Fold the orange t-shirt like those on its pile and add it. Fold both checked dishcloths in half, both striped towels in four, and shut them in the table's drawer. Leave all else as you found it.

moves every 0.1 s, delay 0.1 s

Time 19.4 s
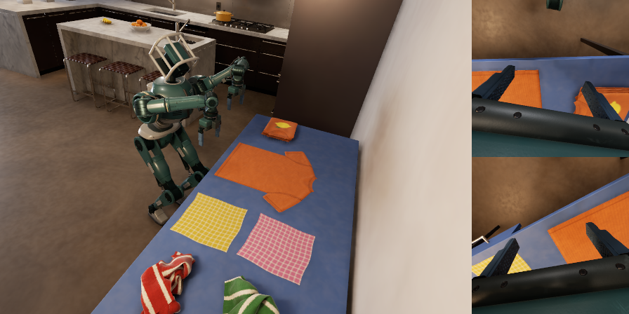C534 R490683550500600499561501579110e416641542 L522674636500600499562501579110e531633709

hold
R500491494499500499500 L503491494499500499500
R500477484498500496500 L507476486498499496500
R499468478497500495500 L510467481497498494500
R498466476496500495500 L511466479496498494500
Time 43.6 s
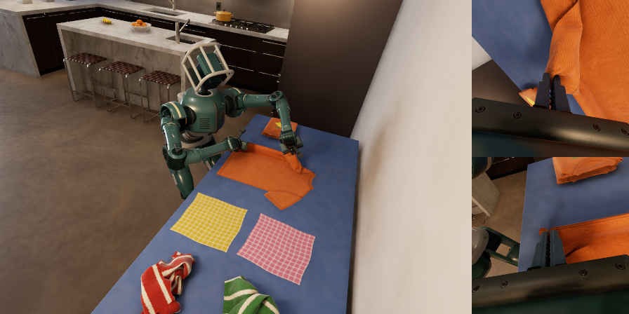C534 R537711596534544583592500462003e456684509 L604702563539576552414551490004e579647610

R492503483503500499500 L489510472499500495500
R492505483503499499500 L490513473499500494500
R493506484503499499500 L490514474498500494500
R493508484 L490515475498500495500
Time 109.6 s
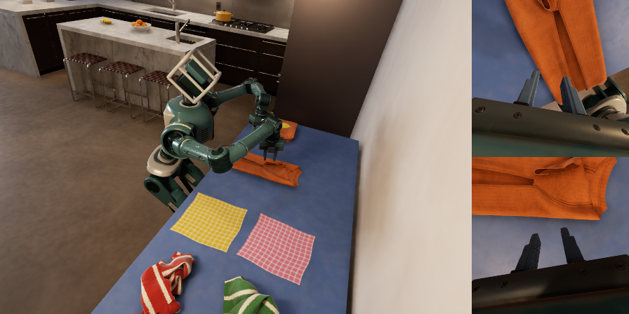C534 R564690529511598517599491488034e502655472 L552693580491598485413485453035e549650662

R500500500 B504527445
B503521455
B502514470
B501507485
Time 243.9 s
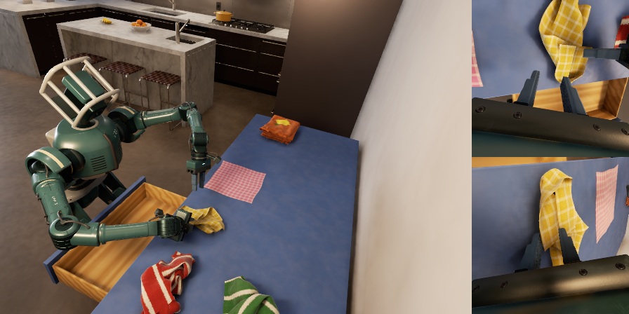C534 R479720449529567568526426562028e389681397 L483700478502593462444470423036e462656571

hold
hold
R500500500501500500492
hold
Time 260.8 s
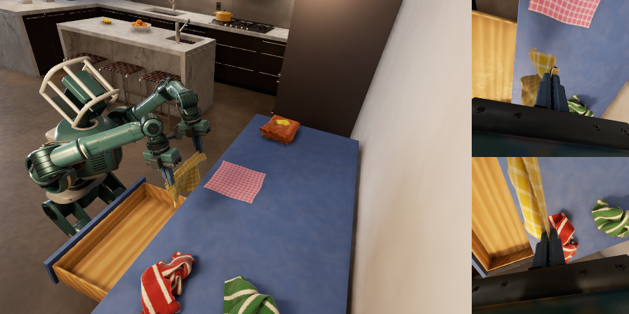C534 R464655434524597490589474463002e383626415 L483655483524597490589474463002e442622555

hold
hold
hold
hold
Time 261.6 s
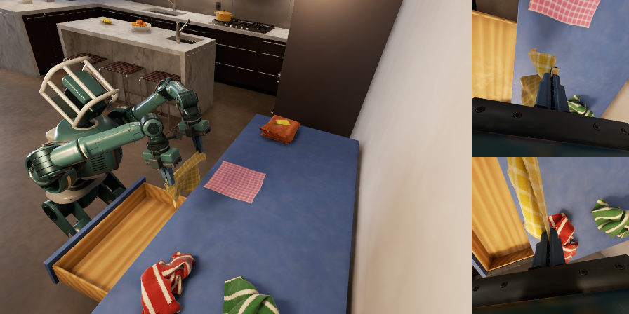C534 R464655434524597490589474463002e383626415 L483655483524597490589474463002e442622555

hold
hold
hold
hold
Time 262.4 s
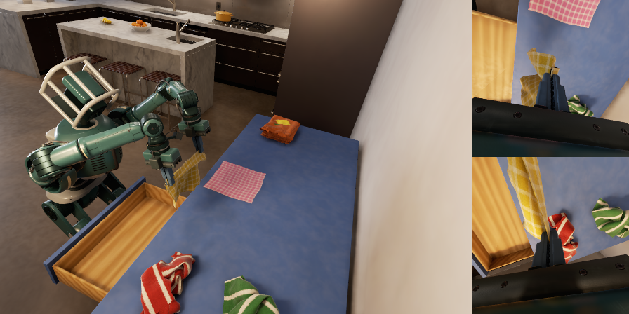C534 R464655434524597490589474463002e383626415 L483655483524597490589474463002e442622555

hold
hold
R505501497500500500500 L506501499
R510501495500500499500e504499505 L511501497500500499500
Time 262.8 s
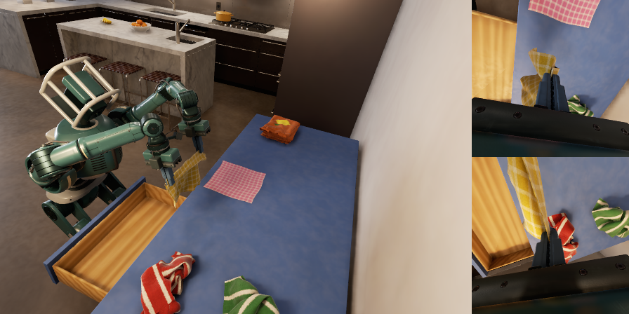C534 R464655434524597490589474463002e383626415 L484655483524597490589474463002e442622555

R514502494499500499500 L515503496500500498500
R517503493499500498500 L517503495500500498500
R520505492499500498500 L520504494499500498500
R521506491499500497500 L522505493499501497500
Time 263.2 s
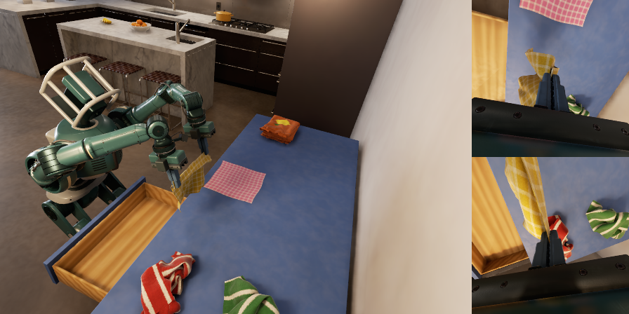C534 R470656431526596489589472463002e386626418 L490655480526596489589472464002e443624551

R523507491498500497500 L524507492499501497500
R524508490498500497500 L525508491499500496500
R525511490498500497500 L526510491
R525513490499500497500 L525513492499500497500
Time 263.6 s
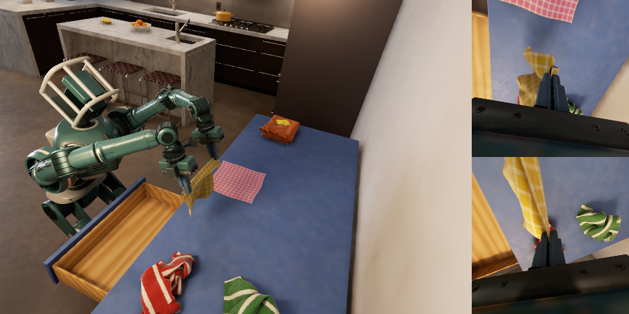C534 R480658428530595487588467464002e392629421 L500658476530594487587467464002e445628545

R524518490499500498500 L524518492
R523522491499500498500 L523522492500500498500
R519526491499501498500 L519525493500500498500
R513527493499501498500 L514526496499500497500
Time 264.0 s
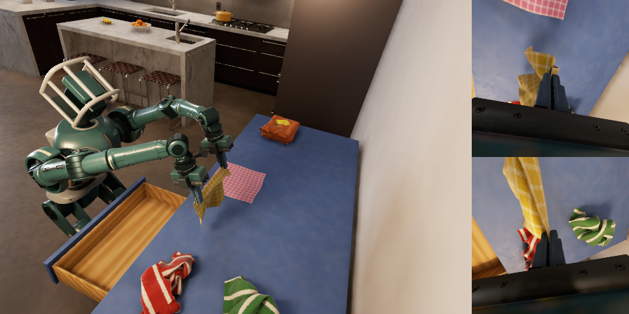C534 R490666424533593486586464464002e399635424 L510666472533594487587465465002e447635537

R504527498 L505526499
R497528501 L497528502
R491529502 L491529504e505496520
R487529503 L488528505
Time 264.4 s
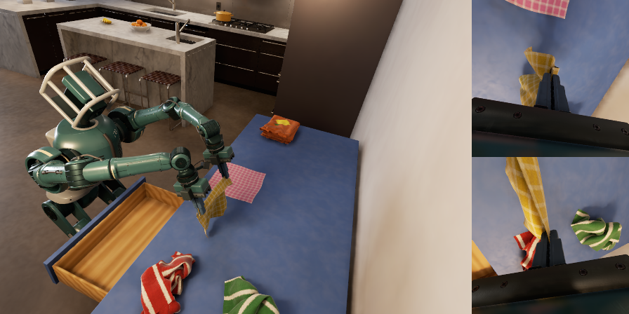C534 R491678423534593485586463464002e399639420 L511678472535593486586462465002e450638540

R485527505 L486525506
R485524505e488499486 L485524507
R483522505 L484522507
R481520506 L482520507
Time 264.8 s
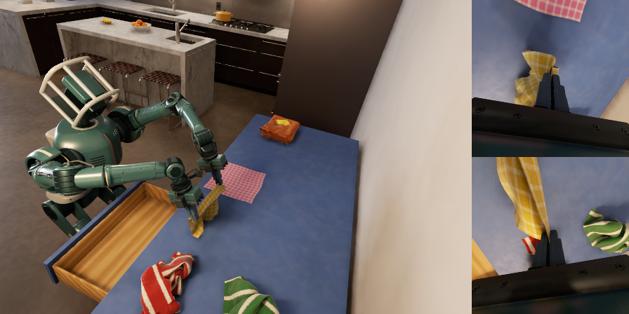C534 R485689426535593485586463464002e394640413 L505689474535593486586462465002e452636548

R480520507 L480518508
R479518508 L479517509
R479514507 L480514508
R481512506 L481512507
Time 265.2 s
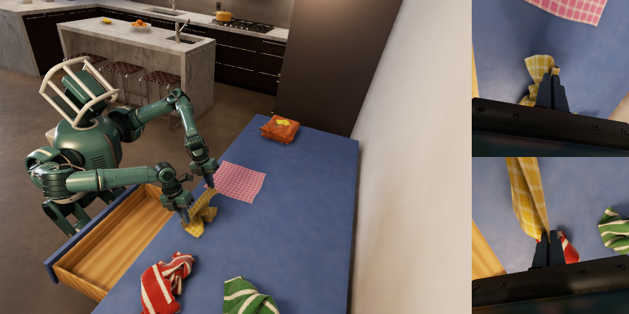C534 R477697429534593485586463464002e389640408 L496697478535593486586462465002e452634555

R483510506500500500500 L483509507
R484508506 L485507506
R486506505 L487506505
R490504503 L490504504
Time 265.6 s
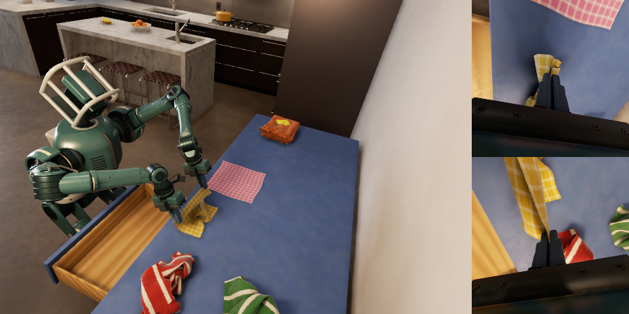C534 R469701432535593486586462464002e384639405 L489701481535593486586462465002e451632559

R495502502 L494502502
hold
hold
hold
hold
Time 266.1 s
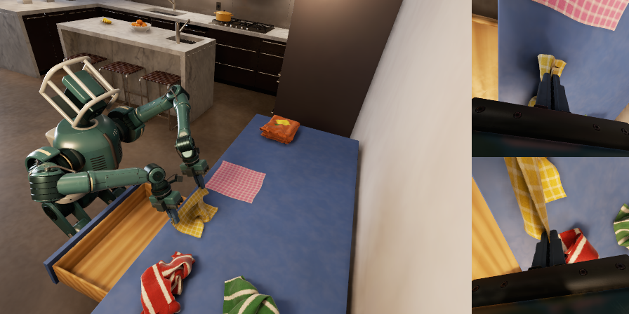C534 R467702433535593486586463464002e383639404 L487702482535593486586462465002e451631560

hold
Le505507504
L500500500500501500500e512519508
Re499497501 Le516527510
Le516530508
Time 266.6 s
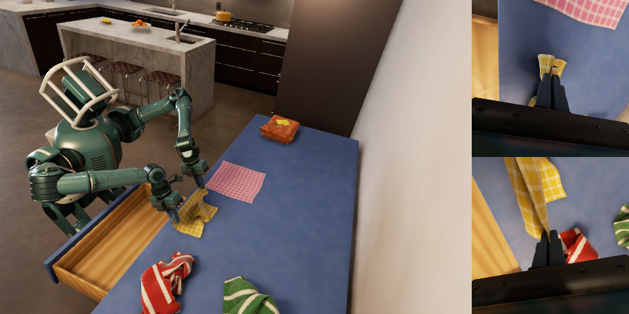C534 R467702433534593486586463464002e383639404 L487702482534593485586463464002e453635562

Le514531506
Le513532503
Le512533502
Le510532500
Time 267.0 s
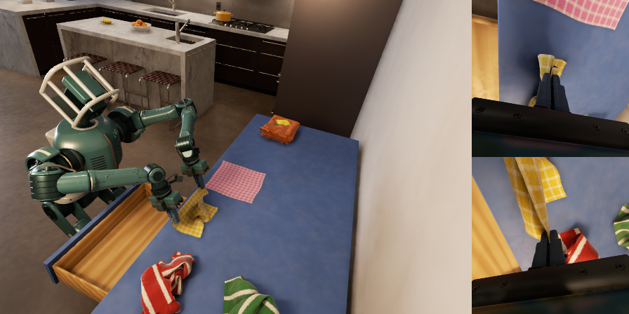C534 R467702433535593486586463464002e383638404 L487701482534593485586463464002e460649564

Le508532498
Le506531497
Le505533495
Le504534491
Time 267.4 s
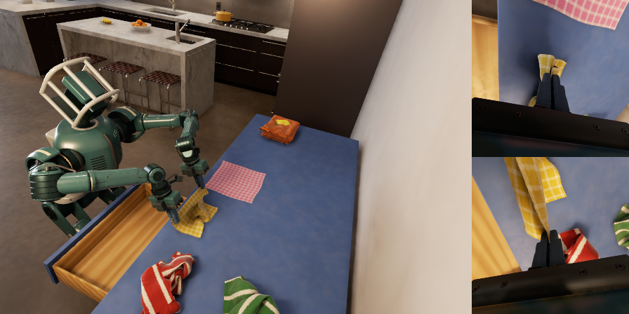C534 R467702433534593486586463464002e383639404 L487701482534593485586463464002e463663564

Le501532489
Re500501500 Le500531488
Le499539484
R503500502501499500500 L499502501
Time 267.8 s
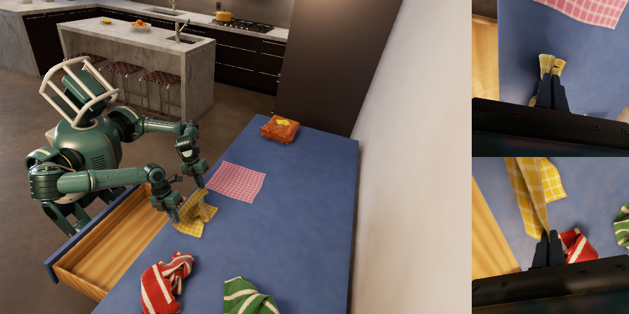C534 R467702433534593486586463464002e383638404 L487701482534593485586463464002e464676560

R507499506503499501500 L498501501499500498500
R512500510504499501500 L497502501498500497500
R516501513505499501500 L496504502497501498500
R520502516507498501500 L495505502496501497500
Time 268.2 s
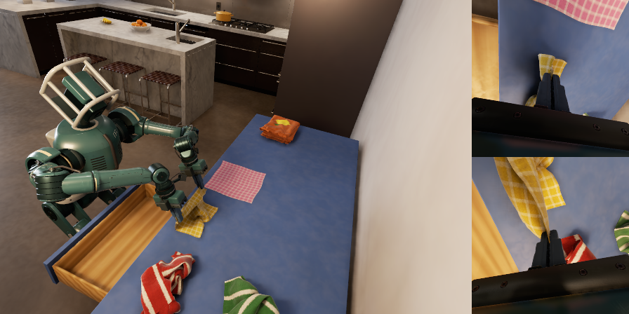C534 R471702436533594490587465464002e386640406 L486702482537591483585460465002e464683560

R522503518508498502500 L494505502495501496500
R522504520508498502500 L494505503495502496500
R522504521509497501500e519510513 L494505503496502496500
R522505521509498501500 L494506503496502496500
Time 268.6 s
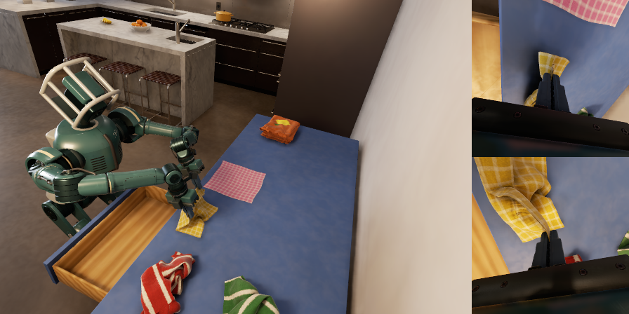C534 R481703444531595503589473463002e394645410 L484704484541588476581453466002e464686565

R521505522509498501500 L494507503495502496500
R520508523508498501500 L493508503495502496500e496515511
R520509524508499501500 L492507504496501496500e496515511
R520512524509499501500 L492508504496501496500e496513512
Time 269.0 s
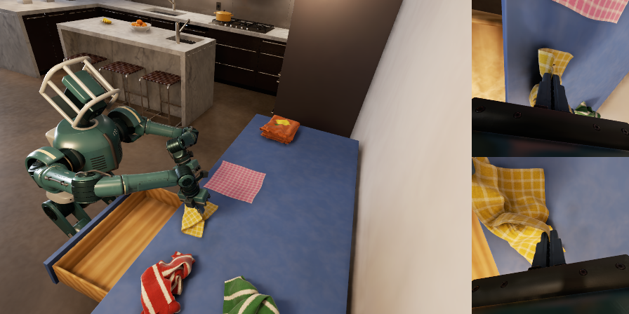C534 R491706454529594517590479463002e403651417 L481707485546583469577445468002e463691571

R519513523509499500500 L492509504496502496500e495512513
R517515521508499500500 L493508503496502495500
R514516519508499501500 L495506503496502495500
R510518515506499500500 L497504501497501497500
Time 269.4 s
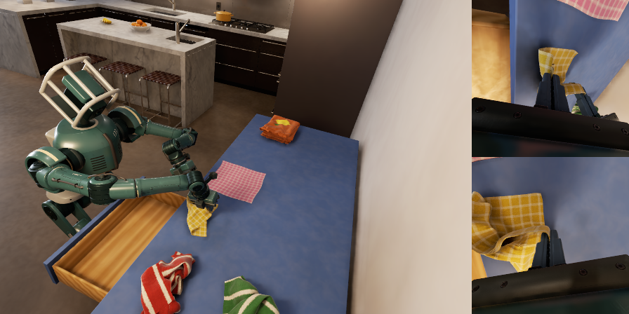C534 R499712463528592529591485462002e410659425 L477711487550578462573438470002e461696576

R506517511504499499500 L499501500498500499500
R504515508
R502513507502500499500
R500508504
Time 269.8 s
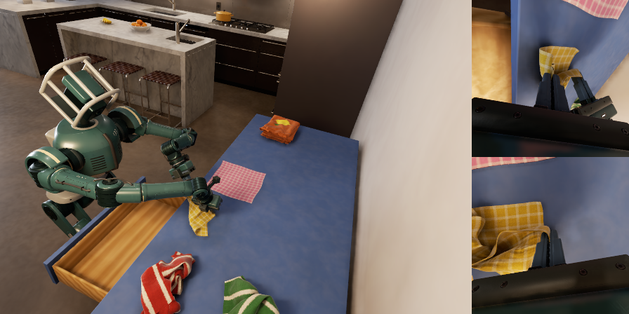C534 R502719468528589535592486462002e413666429 L477711487552576460571436471002e460698578

R500503501
L500500500500500499500
R500500500
hold
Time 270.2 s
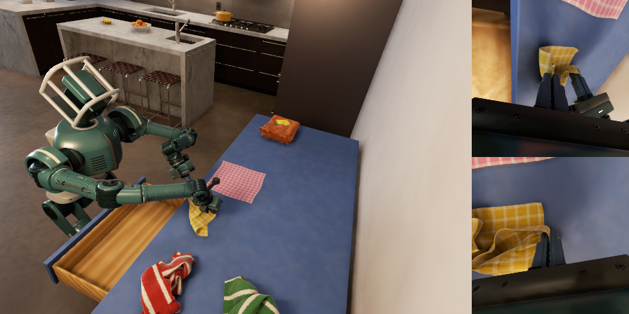C534 R502721469529589536591486462002e414667428 L477711487552575460571436471002e460698578

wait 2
R499500504
R497500508
R496500511
R496500512
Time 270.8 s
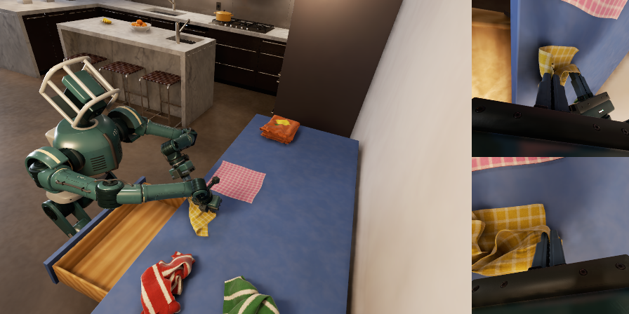C534 R501721470529589536591486462002e414667428 L477712487552575460571436471002e460698578

R497500511
R497501509
R497503506
R498505504
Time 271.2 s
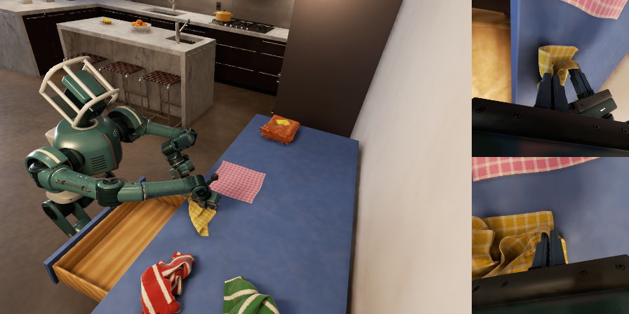C534 R500721475529589535591486462002e414666429 L477712487552575460571436471002e460698578

R499507502
R499507501
R499505501
R500504501500500501500 L500500500
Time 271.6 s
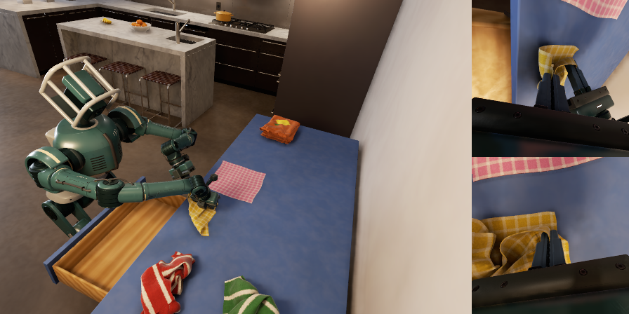C534 R499723476529589536591485462002e414667429 L477711487552575460571436471002e460698578

hold
hold
L498497501
L495494503
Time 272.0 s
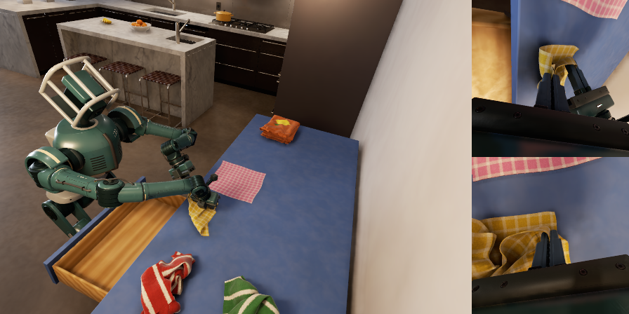C534 R500723476529589536591486462002e414667429 L477711487552575460571436471002e460698578

L493490504501499499500
L491488505
L489486506502499499500
L489485507502498499500
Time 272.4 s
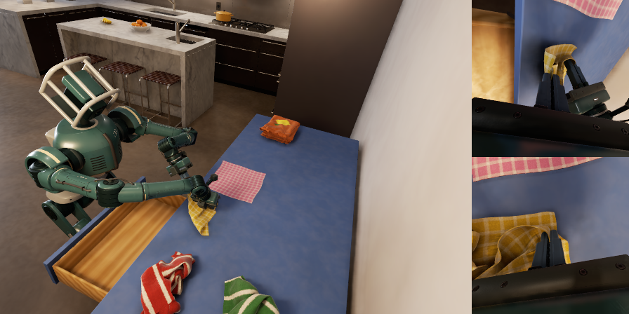C534 R499723476529589536591486462002e414667429 L474707489553575461570435471002e461696578

L488485506501498499500
L487484506501499498500
L487484506502499498500
L489486506
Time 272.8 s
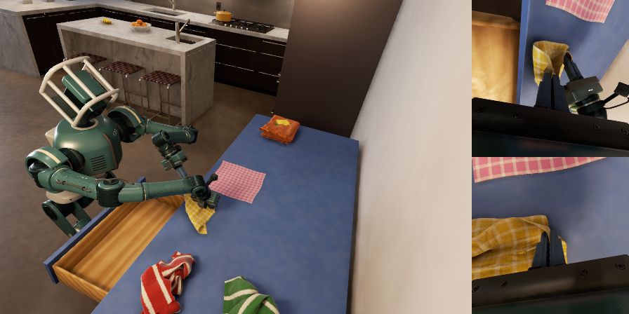C534 R499723477528589536592486462002e414667429 L469701492556575464569434471002e462692576

L490486506501498499500
L490487506501498499500
R500504498 L491489504501499499500
L493492503
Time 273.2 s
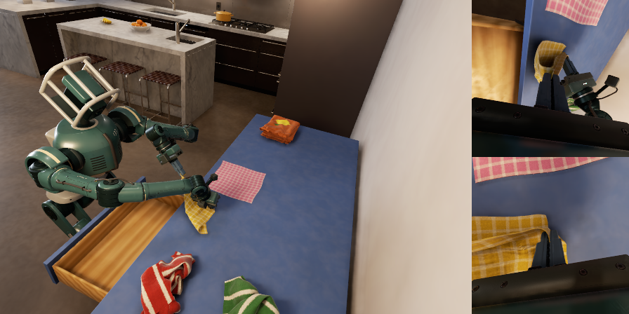C534 R499723477528589536592486462002e414667429 L464695495558574467569433472002e463688573

hold
hold
L498497500
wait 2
R500499496 L499495499501500501500e502490500
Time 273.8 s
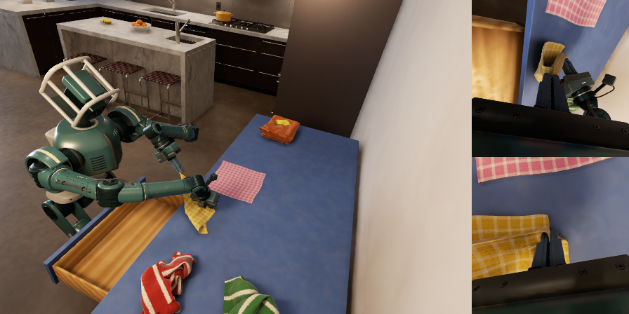C534 R499723477528589537592487463002e414667429 L463693496559574468569433472002e463687572

R496492496498501500500 L500492498501500502500e502484499
R493485496498501500500 L502489497501500503500e502484499
R491478496498501500500 L504488496502500505500e502484497
R488473493498501501500 L506487495502500506500e501479497
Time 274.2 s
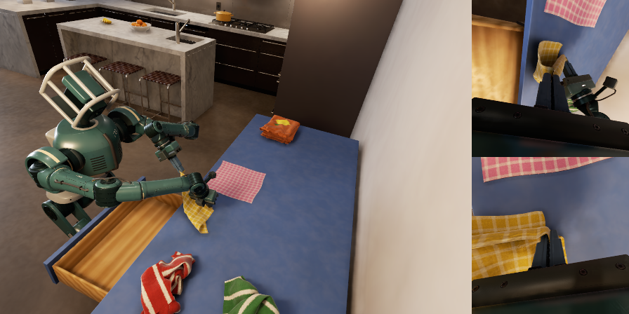C534 R497719476528589535592486463002e412664427 L463691495557576470571436471002e464682571

R487470490497500501500 L507486495503500506500
R486468486496500501500 L508485495503500506500
R485468482494501502500 L509483494503499506500e499471497
R484469478493501502500 L510481494504499506500e497461500
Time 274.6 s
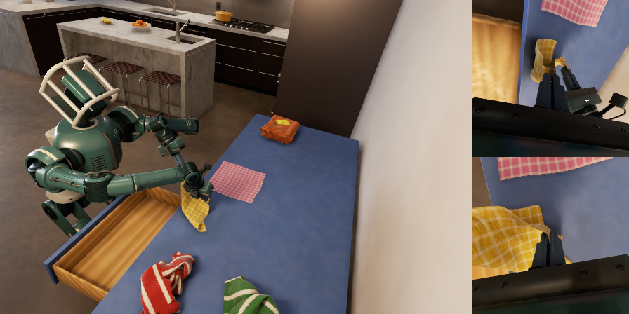C534 R491706472527591531591486462002e408654422 L466684493550583474576444468002e464675568

R483471476493501502500 L509481495504499506500e496467496
R483472475494501502500 L509482495503499506500e496474495
R482472474494501502500 L510481495503499505500e495474494
R481471474493501502500 L510481495503499506500e494474492
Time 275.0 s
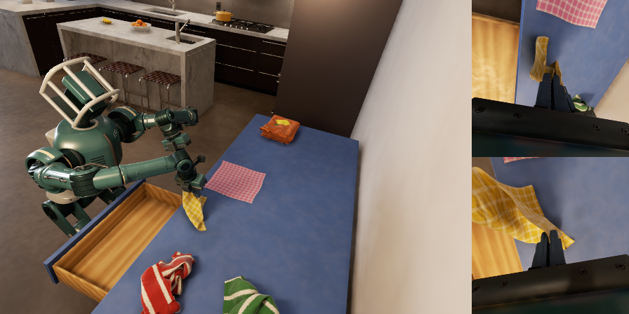C534 R483693462525595521591484462002e401645418 L470676490542588480582453466002e463660567

R482471474493501502500 L509481495504499506500e494477491
R484470476493501502500 L510482495503500506500e493477490
R485469477493501501500 L511483495503500506500e492477490
R485469478493501501500 L511482495502500506500e492480489
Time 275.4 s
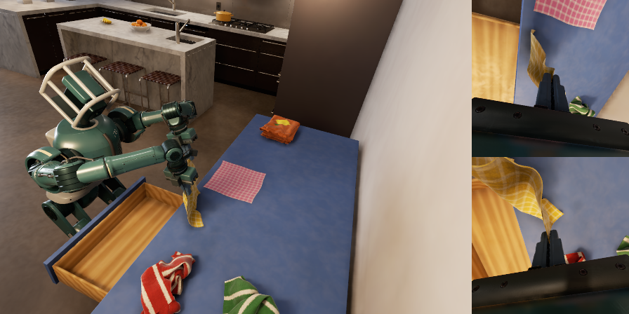C534 R475680451522597510591483462002e394637415 L474668488534593485586463465002e460649564

R486469478493501501500 L511482494502500505500e491480487
R487469479494501501500 L511484495502500505500e490480487
R488471481494501502500 L510485496502500505500e490482486
R491475484495501501500 L509487496501500504500e490484487
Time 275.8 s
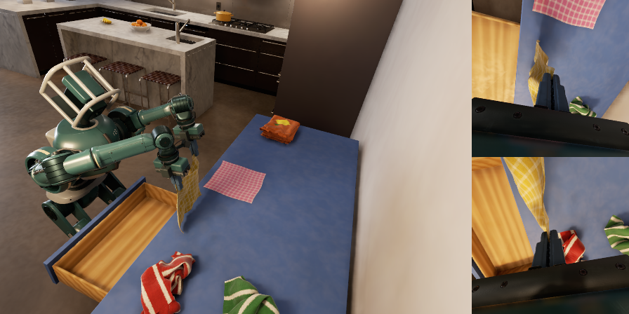C534 R468666441521598500591481463002e388631415 L479660485526596489589472463002e456640558

R493479487496501501500 L508489497501500504500e490485489
R494483489497501501500 L506491498501500503500e493489489
R495487492497501500500 L505493498501500502500e495493490
R498493495498500500500
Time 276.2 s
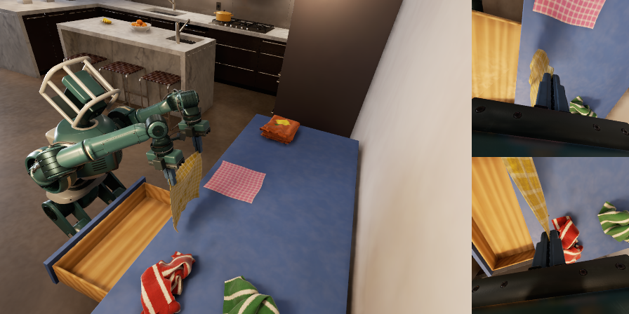C534 R464656435519598494591480463002e386627417 L483655484520598491590478463002e451634553

hold
hold
hold
hold
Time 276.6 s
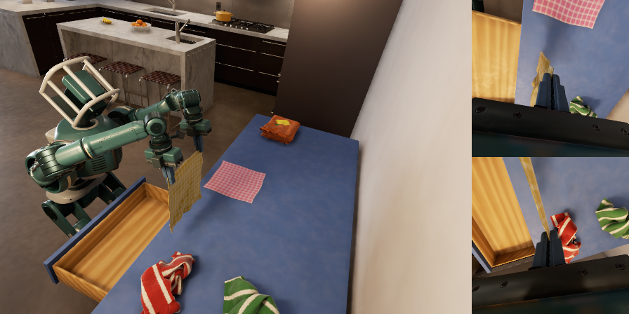C534 R464654434519598492591479463002e385626417 L483654483519598491590479462002e451633552

hold
hold
hold
hold
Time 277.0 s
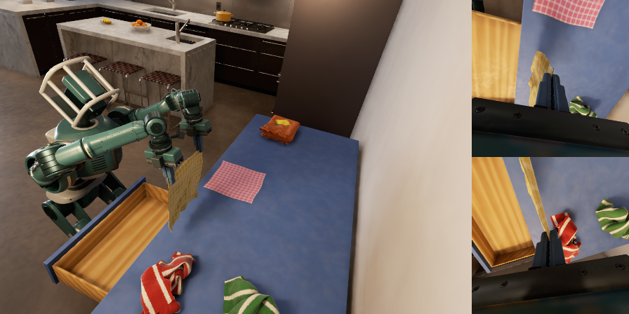C534 R464654434519598492591479463002e385626417 L483654483519598491590479462002e451633552

hold
hold
hold
hold
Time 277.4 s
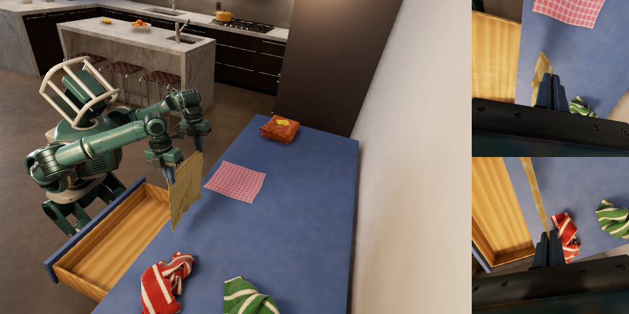C534 R464654434519598492591479463002e385626417 L483654483519598491590479462002e451633552

hold
hold
hold
hold
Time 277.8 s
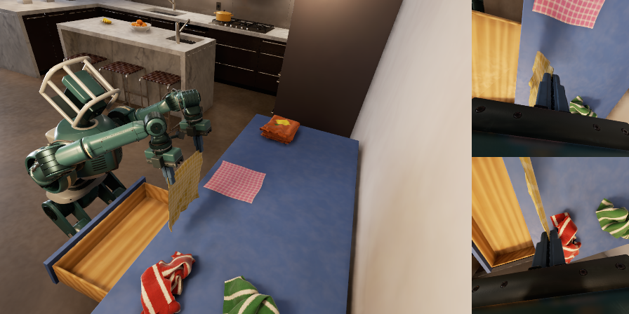C534 R464654434519598492591479463002e385626417 L483654483519598491590479463002e451633552

hold
hold
hold
hold
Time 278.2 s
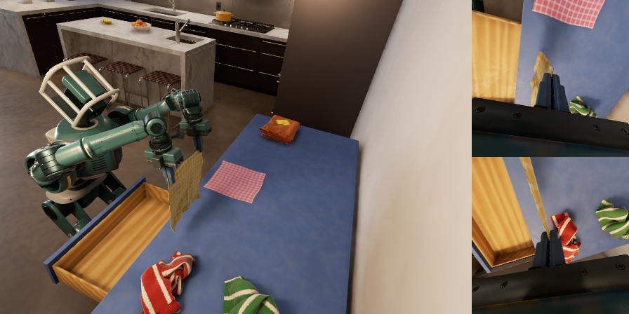C534 R464654434519598492591479463002e385626417 L483654483519598491590479463002e451633552

hold
hold
hold
hold
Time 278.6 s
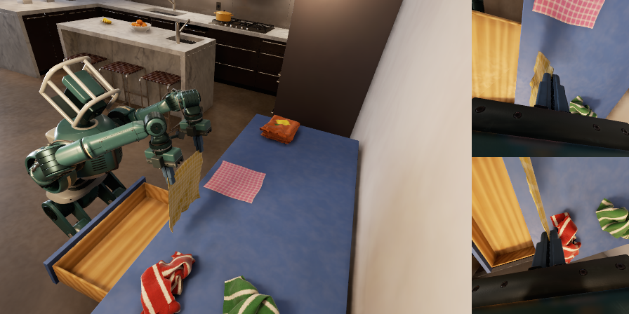C534 R464654434519598492591479463002e385626417 L483654483519598491590479462002e451633552

hold
hold
hold
hold
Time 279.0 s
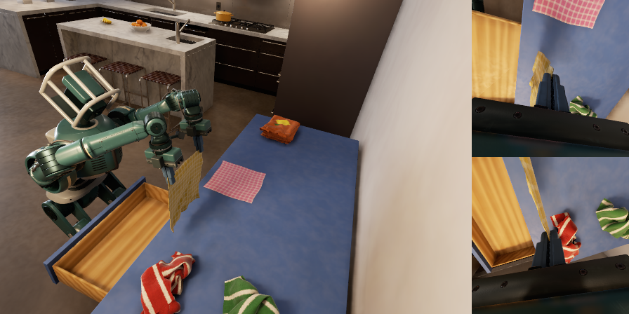C534 R464654434519598492591479463002e385626417 L483654483519598491590479462002e451633552

hold
hold
hold
B497500500
B485499500
